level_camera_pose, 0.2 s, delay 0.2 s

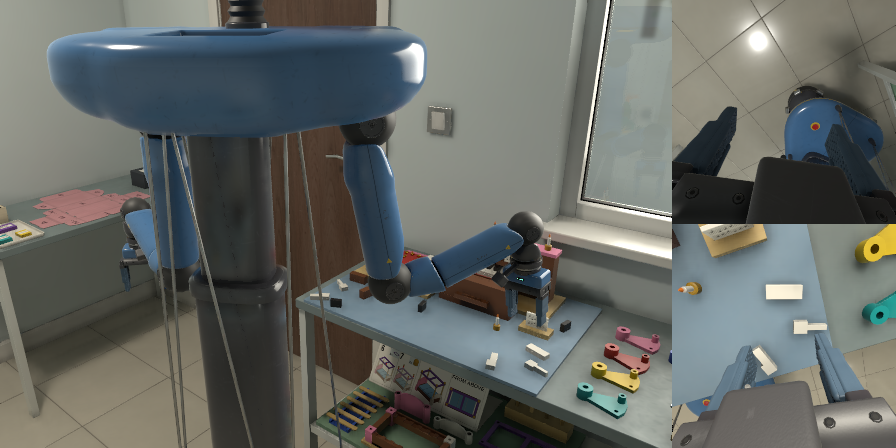R 438 698 1182, 13 99 3, 69 -7 -72, 62. L -549 754 1468, 0 100 0, 99 0 13, 94. Base. Camera 1563, 0 37 93, 100 1 0
R610674545513599503569493428062 L363688617500600500599500513094 B500500500

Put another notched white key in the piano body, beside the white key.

R614693534500600500555500417062
